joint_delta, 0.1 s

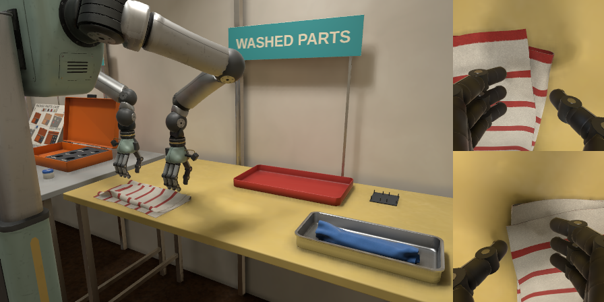R joints 69 32 -107 103 -66 -23 -21, 410 -141 868, 0 0 -100, -100 0 0, 47, tips 0 -33 145, 23 32 147, 0 32 146, -23 32 147. L joints 75 29 -114 102 -62 -19 -19, 420 135 869, 0 1 -100, 100 -1 0, 48, tips 0 33 145, 23 -32 146, 0 -33 147, -23 -32 147. Torso joints 894. Base. Camera -477 -919 1281, 82 52 -24, 53 -85 -2

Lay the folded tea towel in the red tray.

R496491499488504500496504t500497500i500502500m500502500r500502500 L495494499490504499496510t500505500i500495500m500495500r500495500 B500500500
